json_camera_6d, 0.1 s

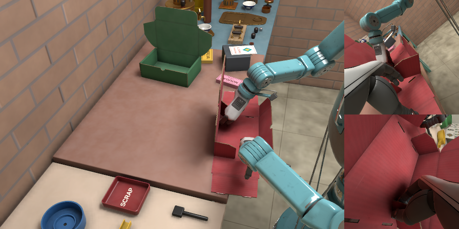R 207 16 1274, -17 32 93, -62 70 -36, 2, tips 16 34 125, 20 48 121, 5 53 124. L 231 153 1057, -1 67 74, -7 74 -67, 72, tips 15 -3 125, 21 -91 125, 4 -91 125. Base. Camera 849, -5 -77 -64
{"right": {"position": [0.207, 0.016, 1.274], "rotation": [0.769, 0.634, -0.078, -0.615, 0.702, -0.359], "gripper": 0.002, "thumb": [0.016, 0.034, 0.125], "index": [0.020, 0.048, 0.121], "middle": [0.005, 0.053, 0.124]}, "left": {"position": [0.231, 0.153, 1.057], "rotation": [0.998, 0.054, -0.041, -0.068, 0.739, -0.670], "gripper": 0.072, "thumb": [0.015, -0.003, 0.125], "index": [0.021, -0.091, 0.125], "middle": [0.004, -0.091, 0.125]}, "base": [0.000, 0.000, 0.000]}

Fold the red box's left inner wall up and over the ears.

{"right": {"position": [0.214, 0.026, 1.289], "rotation": [0.783, 0.616, -0.089, -0.605, 0.719, -0.341], "gripper": 0.000, "thumb": [0.016, 0.051, 0.119], "index": [0.020, 0.048, 0.121], "middle": [0.004, 0.054, 0.123]}, "left": {"position": [0.230, 0.153, 1.058], "rotation": [0.998, 0.053, -0.042, -0.067, 0.738, -0.671], "gripper": 0.072, "thumb": [0.015, -0.004, 0.125], "index": [0.021, -0.091, 0.126], "middle": [0.004, -0.090, 0.125]}, "base": [0.000, 0.000, 0.000]}
